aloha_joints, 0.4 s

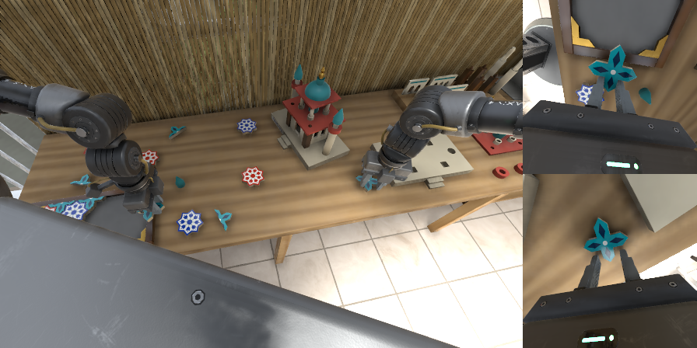R joints 91 18 -123 85 -58 4 -25, 554 -189 33, 0 0 -100, 5 -100 0, 36. L joints 92 63 -122 142 -69 -23 97, 292 366 69, 0 -1 -100, 92 40 -1, 21. Torso joints 722. Base. Head 17 57. Camera 117 21 644, 51 16 -84, 30 -96 0
[1.599, 1.107, -2.129, 2.471, -1.199, -0.393, 1.695, 0.19, 1.594, 0.320, -2.139, 1.485, -1.013, 0.070, -0.444, 0.32, 0.722, 0.000, 0.000, 0.000, 0.300, 1.002]

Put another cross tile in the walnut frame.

[1.624, 1.594, -2.096, 2.380, -1.233, -0.326, 1.188, 0.11, 1.595, 0.320, -2.140, 1.485, -1.013, 0.070, -0.444, 0.32, 0.722, 0.000, 0.000, 0.000, 0.300, 1.000]
